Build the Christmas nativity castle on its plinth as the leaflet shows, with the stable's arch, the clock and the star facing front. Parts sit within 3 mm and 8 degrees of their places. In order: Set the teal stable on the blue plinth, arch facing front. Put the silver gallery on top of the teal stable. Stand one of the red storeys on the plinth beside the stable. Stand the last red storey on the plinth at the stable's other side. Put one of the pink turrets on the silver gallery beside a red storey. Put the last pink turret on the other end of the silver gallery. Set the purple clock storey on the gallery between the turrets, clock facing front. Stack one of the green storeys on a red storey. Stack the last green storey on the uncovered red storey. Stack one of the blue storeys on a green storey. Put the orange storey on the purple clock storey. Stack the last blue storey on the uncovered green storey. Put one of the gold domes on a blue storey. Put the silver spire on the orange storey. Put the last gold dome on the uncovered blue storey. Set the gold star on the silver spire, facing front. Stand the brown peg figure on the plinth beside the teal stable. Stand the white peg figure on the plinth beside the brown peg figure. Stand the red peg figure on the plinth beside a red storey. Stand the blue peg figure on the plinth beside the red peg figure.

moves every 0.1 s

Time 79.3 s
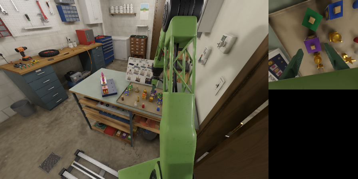C538 R551653446500600500463500407068e547498374 E486538

R500519501
R500519500
R500520500
R500520500
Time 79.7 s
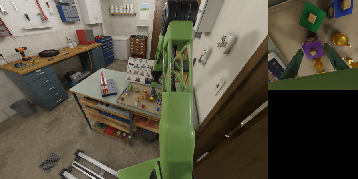C538 R551662446500600500463500407068e547503380 E486538

R500518500
R500513500
R500507500
hold
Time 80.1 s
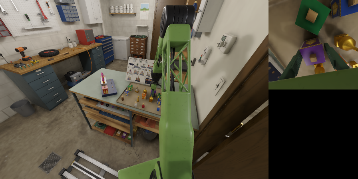C538 R551667446500600500463500407068e548506383 E486538

hold
R500500500500500500460
R500500500500500500460
R500500500500500500460
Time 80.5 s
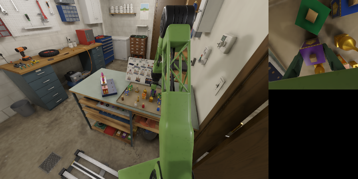C538 R551667446500600500463500407058e548506383 E486538

R500500500500500500460
R500500500500500500490
R500500500500500500490
R500499500500500500490
R500493500
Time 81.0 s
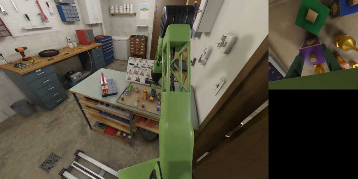C538 R551667446500600500463500407051e548506383 E486538

R500484500
R500474500
R500467500
R500468500
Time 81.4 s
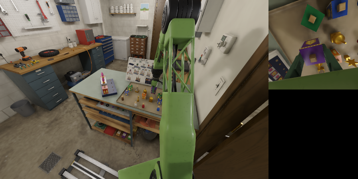C538 R551655446500600500463500407051e547501377 E486538

R500475500
R500487500
R500495500
hold
hold
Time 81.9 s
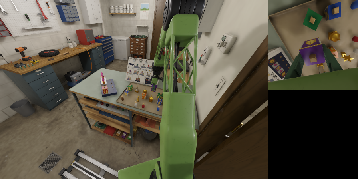C538 R551650446500600500463500407051e547497372 E486538

R498498504500496500500
R496496509500491500500
R493493514500487500500
R490491517500484500500
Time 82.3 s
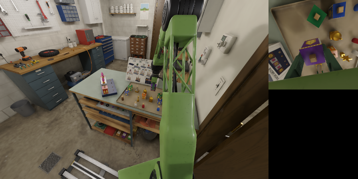C538 R549648449500600500474500403051e546498373 E486538

R487490517500482500500
R484491517500481500500
R481491516500481500500
R479490516501481500500
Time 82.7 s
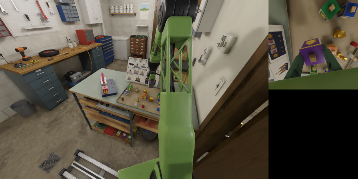C538 R543644457500600499502499400051e542499375 E486538

R476490514501481500500
R473490513500481500500
R470491513500482500500
R467490512500482500500
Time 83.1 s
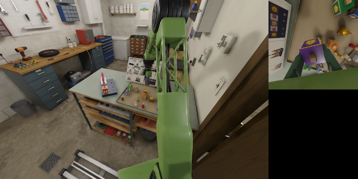C538 R531640462500600500530500405051e536500376 E486538

R464490510500481500500
R461491509500481500500
R458490508500481501500
R456490507500481501500
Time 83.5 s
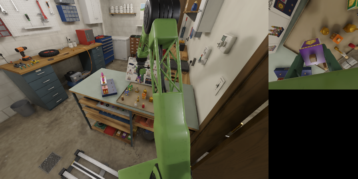C538 R514635466500600500556500417051e527501376 E486538

R453490507500481500500
R451490506500481500500
R450490505500481500500
R450490506500482501500
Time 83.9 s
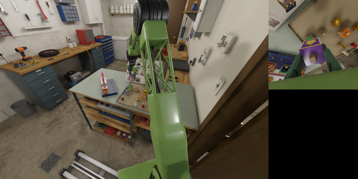C538 R493631469501600500577500436051e516502376 E486538

R450491506500482501500
R450491505500481500500
R450490505500481500500
R450490506500481500500
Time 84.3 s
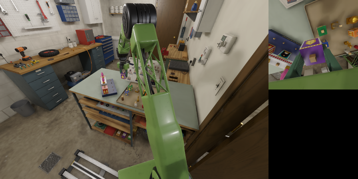C538 R471627471500600500592499460051e504506377 E486538

R451490506500481501500
R450490505500481501500
R450490505500481500500
R450491506500482500500
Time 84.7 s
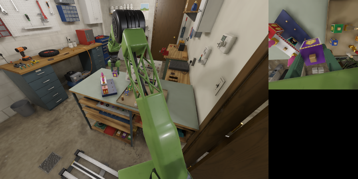C538 R450622473500600500599500488051e493511378 E486538

R450491506500482500500
R450491505501481501500
R450495505501481501500
R452502506500482500500
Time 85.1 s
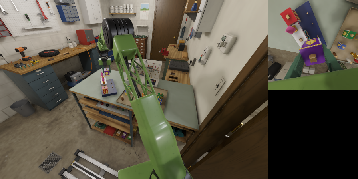C538 R428619476500600500599500516051e481518380 E486538

R461518505500485500500
R472532503500490500500
R486533501500495501500
R495526500500498501500
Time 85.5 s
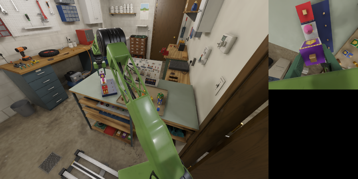C538 R415630477500600500595500532051e472527384 E486538

R501513500
hold
R500500500
hold
hold
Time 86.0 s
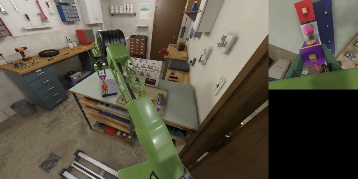C538 R415633477500600500594500533051e471528385 E486538

hold
R501503500
R502507500
R501508500
R500507500
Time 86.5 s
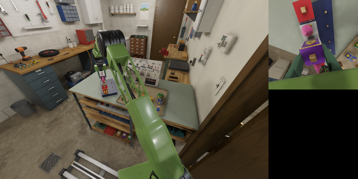C538 R416635477500600500595500533051e471529386 E486538

R500507500
R500508500
hold
R500501500
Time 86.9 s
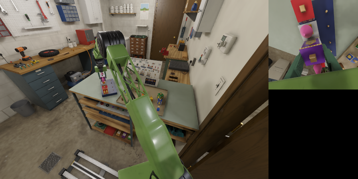C538 R415638477500600500595500533051e471530386 E486538

hold
hold
R500500500500500500513
hold
hold
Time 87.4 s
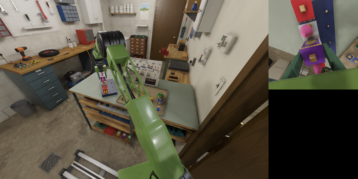C538 R416638477500600500595500533064e471530386 E486538

hold
R500494500
R500483500
R503469500500501500500
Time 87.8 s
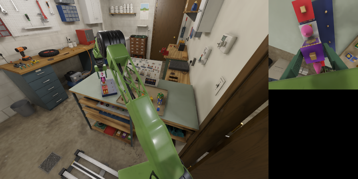C538 R416635477500600500595500533064e471528386 E486538

R509458499500502500500
R522463498500506500500
R540481496500511500500
R551499495500514500497
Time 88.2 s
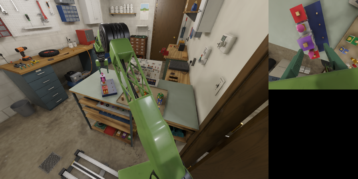C538 R425622476500600500597500524064e479520381 E486538

R555508494500515500500
R554511494500515499500
R555512495500515499500
R555512494500515500500
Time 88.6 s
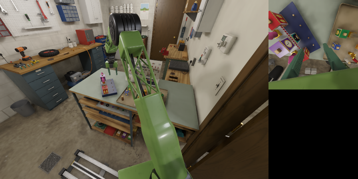C538 R449626474500600500600500501061e492512379 E486538

R554512494500515500500
R554512495499515500500
R554512495499515500500
R553514495500515500500
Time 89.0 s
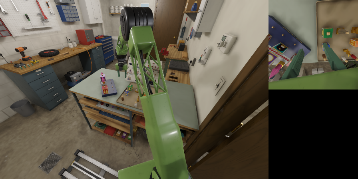C538 R473631472499600500598500478061e505507379 E486538

R550518495500514499500
R539527496500510499500
R522538498500506500500
R508539499
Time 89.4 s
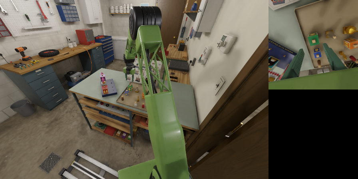C538 R489643470499600500593501463061e512508382 E486538

R502532500
R500519500
R500509500
hold
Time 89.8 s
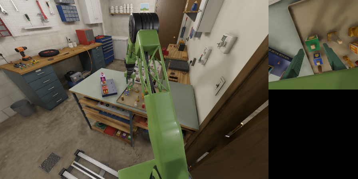C538 R490653470500600500593500463061e512512386 E486538

hold
hold
hold
R500506500
R500513500
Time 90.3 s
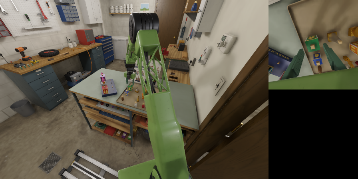C538 R490653470500600500593500463061e511513387 E486538

R499518500
R499519500
R500520500
R500519500
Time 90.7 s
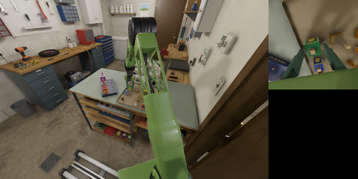C538 R490662470500600500593500463061e510516391 E486538

R500516500
R500514500
R500508500
hold
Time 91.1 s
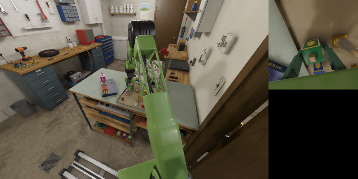C538 R490667470500600500593500463061e510519393 E486538

hold
R500500500500500500460
R500500500500500500460
R500500500500500500460
